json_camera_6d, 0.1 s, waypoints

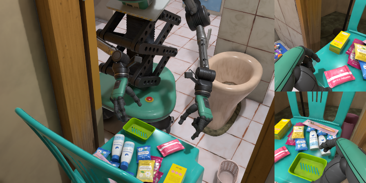R -21 78 1147, 48 84 26, -55 52 -66, 92, tips 15 -6 124, 24 100 125, 6 101 125, -10 40 66, -21 39 59. L 190 142 1088, -55 78 29, -43 -56 70, 47, tips 15 -4 124, 15 -89 125, 6 -43 74, -10 -40 66, -21 -39 59. Camera 1260, 1 -79 -61
{"right": {"position": [-0.021, 0.078, 1.147], "rotation": [0.685, -0.171, -0.709, -0.551, 0.515, -0.656], "gripper": 0.092, "thumb": [0.015, -0.006, 0.124], "index": [0.024, 0.100, 0.125], "middle": [0.006, 0.101, 0.125], "ring": [-0.010, 0.040, 0.066], "little": [-0.021, 0.039, 0.059]}, "left": {"position": [0.190, 0.142, 1.088], "rotation": [-0.712, -0.267, -0.650, -0.432, -0.563, 0.705], "gripper": 0.047, "thumb": [0.015, -0.004, 0.124], "index": [0.015, -0.089, 0.125], "middle": [0.006, -0.043, 0.074], "ring": [-0.010, -0.040, 0.066], "little": [-0.021, -0.039, 0.059]}}

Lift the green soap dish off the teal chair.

{"right": {"position": [-0.024, 0.093, 1.155], "rotation": [0.692, -0.170, -0.702, -0.550, 0.505, -0.665], "gripper": 0.093, "thumb": [0.015, -0.007, 0.124], "index": [0.024, 0.100, 0.125], "middle": [0.006, 0.101, 0.125], "ring": [-0.010, 0.040, 0.066], "little": [-0.021, 0.039, 0.059]}, "left": {"position": [0.189, 0.157, 1.097], "rotation": [-0.711, -0.277, -0.647, -0.427, -0.561, 0.710], "gripper": 0.047, "thumb": [0.015, -0.004, 0.124], "index": [0.015, -0.089, 0.125], "middle": [0.006, -0.043, 0.075], "ring": [-0.010, -0.040, 0.066], "little": [-0.021, -0.039, 0.059]}}
